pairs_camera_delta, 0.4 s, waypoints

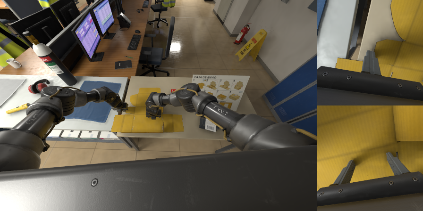R -37 92 888, 0 35 94, 100 0 0, 80. L -289 41 906, 4 35 94, 100 -3 -3, 0. Base. Head -4 57. Camera 813, 0 -54 -84

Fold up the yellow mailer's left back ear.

R: position x=+1 y=+5 z=+7 rotation rx=-0.1 ry=+0.1 rz=-0.1 grip=+1 | L: position x=+21 y=-16 z=-22 rotation rx=-0.1 ry=+14.0 rz=-8.7 | base forward=+0 left=+0 turn_left=+0.0
